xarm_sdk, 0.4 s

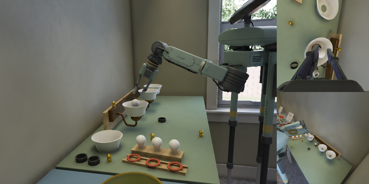R 783 -13 222, 44 -19 -88, 81 -35 48, 26. Base. Camera 1040 1029 454, -23 -95 -21, -97 25 -5
arm.set_servo_cartesian([782.8, -13.2, 221.6, 151.6, 0.1, 66.8])
arm.set_gripper_position(184)
base.move(0.0, 0.0, 0.0)

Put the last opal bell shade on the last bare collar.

arm.set_servo_cartesian([842.6, 70.1, 212.9, 151.2, -0.2, 73.4])
base.move(0.0, 0.1, 0.0)
